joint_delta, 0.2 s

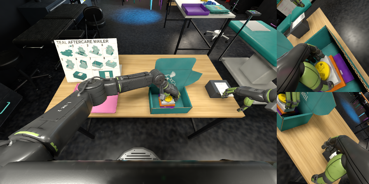R joints 34 102 -61 100 125 -31 -47, 373 -501 943, 0 0 -100, 91 42 0, 76, tips 15 1 124, 21 92 125, 4 92 126, -12 93 122, -27 93 108. L joints 66 -5 -88 63 82 -48 -26, 442 -197 862, 1 0 -100, -3 100 0, 68, tips 15 -5 124, 21 -88 125, 4 -88 125, -13 -88 122, -27 -87 110. Torso joints 472. Base. Head 0 54. Camera 95 -4 1431, 58 0 -81, 0 -100 0

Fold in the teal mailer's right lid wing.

R500500500500500500500499t500500500i499501501m500500500r500500500l500501500 L510505503516498492515500t500500500i500500500m500500500r500500500l499497499 B500500500 E500500
